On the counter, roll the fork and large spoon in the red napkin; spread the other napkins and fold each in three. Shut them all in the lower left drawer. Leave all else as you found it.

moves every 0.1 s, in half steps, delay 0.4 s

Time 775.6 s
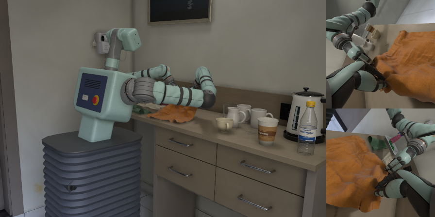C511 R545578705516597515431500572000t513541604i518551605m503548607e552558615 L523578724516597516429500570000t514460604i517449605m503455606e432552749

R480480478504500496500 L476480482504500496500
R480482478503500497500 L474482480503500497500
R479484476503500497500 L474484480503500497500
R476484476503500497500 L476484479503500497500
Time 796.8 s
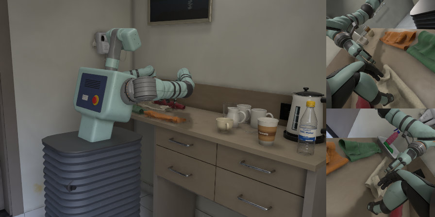C511 R516585740501600500431500573044t513511604i518567605m503568605e529552653 L493585763500600500431500573044t513489605i518432605m503432605e412552755

B508545501
B506535501
B504521501
hold
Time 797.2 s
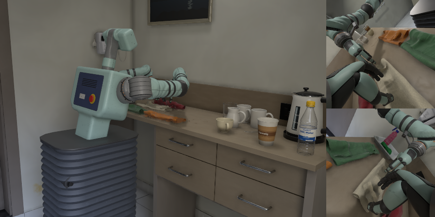C511 R507585753500600500431500573044t513511604i518567605m503568605e522552664 L485585776500600500431500572044t513489605i518432605m503432605e406552766

hold
hold
hold
hold
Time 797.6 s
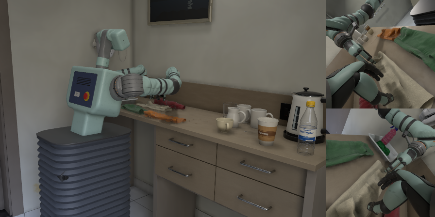C511 R500585765501600500431501572044t513511604i518567605m503568605e514552677 L477585788501600500431500572044t513489605i518432605m503432605e397551779

hold
hold
hold
hold
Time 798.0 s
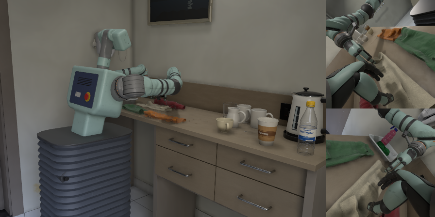C511 R500585764501600500431500572044t513511604i518567605m503568605e514552677 L478585787500600500431500572044t513489605i518432605m503432605e397552779

R499496496
R497500497 L500500497
R500508497 L503508495
R500518497 L506516492
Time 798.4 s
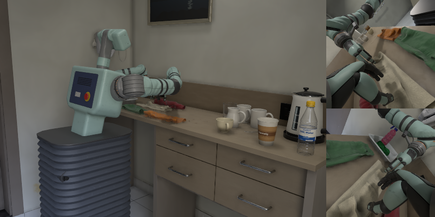C511 R500585764501600500431500572044t513511604i518567605m503568605e514552677 L478585787500600500431500572044t513489605i518432605m503432605e397551779

R500526497 L509524489500502500500
R502530496500502500500 L511528488
R502528496 L511528488
R500524497 L508522491
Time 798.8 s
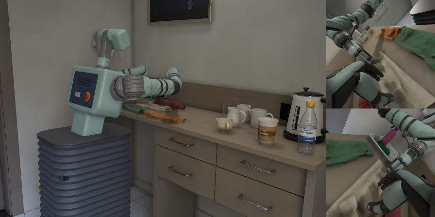C511 R500587764501600500431500572044t513511604i518567605m503568605e513553677 L479588787500600500431500572044t513489605i518432605m503432605e397553779

R500520497501500502500 L503516492
R500514494 L500514494
R500512494 L500512494
R500512494 L502510496
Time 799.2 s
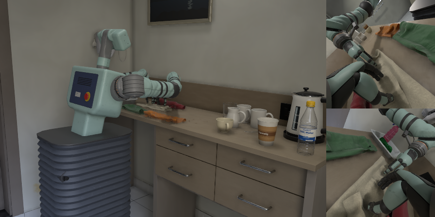C511 R500593765501600500431500573044t513511604i518567605m503568605e513556677 L481594785500600500432500573044t513489605i518432605m503432605e399556778

R499508496 L500506497
R499504496 L499502496
L499500496
hold
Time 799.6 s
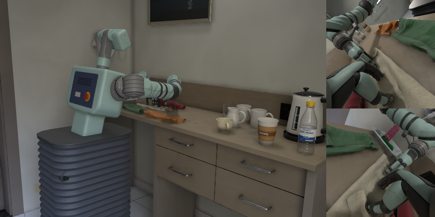C511 R501598764500600500431500573044t513511604i518567605m503568605e513559676 L481598784500600500432500573044t513489605i518432605m503432605e399559778

Rt500501500i500501500
hold
hold
R502500493 L502498496
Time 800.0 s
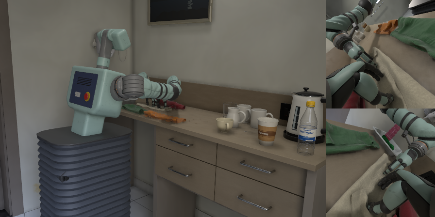C511 R501599764500600500431500573044t513511604i518567605m503567605e513560676 L481599784500600500432500573044t513489605i518432605m503432605e399559778

R504500489 L503498492m500500501
R508500482 L507496483
R513500475 L511498477
R518500469t499500500 L516498470
R521500463t499499500 L521498466
R523500459 L522498462
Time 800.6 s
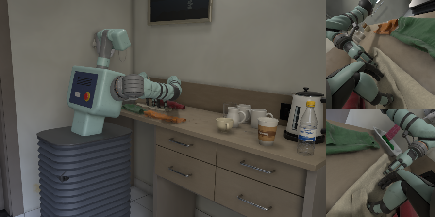C511 R501599763500600501431500573043t513512604i518568605m503568605e513560676 L482599783500600500431500573044t513489605i518432605m503433605e399559778

R524500458i500499500 L521498460
R524500458 L523498459
R523500456t501498501 L524498460m501498500
R524500458 L523498459
